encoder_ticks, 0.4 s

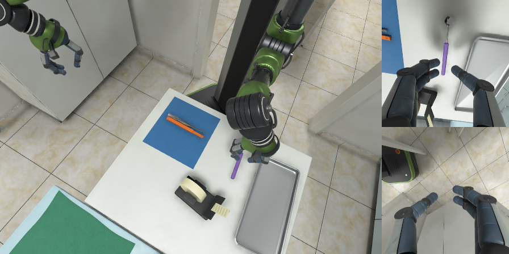R joints -13 69 6 9 -114 14, 678 -64 141, 0 0 -100, 100 0 0, 29, tips 0 -23 145, 12 22 146, -12 22 146. L joints 33 -6 117 -41 -109 -101, 324 453 75, 1 -2 -100, -59 81 -3, 22, tips 0 20 145, 12 -19 146, -12 -19 147. Torso joints 708. Base. Camera 603 524 669, -27 -36 -89, -86 50 7
1898,2832,2119,2153,749,2207,29,0,-23,145,12,22,146,-12,22,146,2420,1983,3379,1582,811,900,22,0,20,145,12,-19,146,-12,-19,147,708,0,0,2048

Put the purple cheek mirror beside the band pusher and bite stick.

1898,2832,2119,2153,749,2207,29,0,-24,145,12,22,146,-12,22,146,2418,1975,3364,1586,827,917,22,0,21,145,12,-18,146,-12,-19,147,708,0,0,2048
